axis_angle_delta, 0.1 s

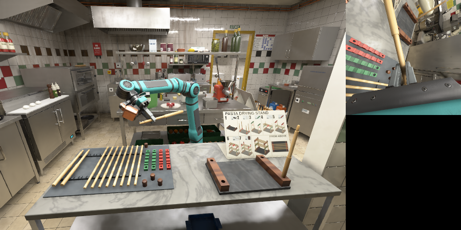R 413 -530 286, 60 47 -65, 63 23 74, 13. Base. Camera 1146 -753 589, -85 40 -34, 42 91 0

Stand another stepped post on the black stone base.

position: 2.9 4.9 0.9; rotation: -0.28 -0.54 0.79 13.2; gripper: 0.7
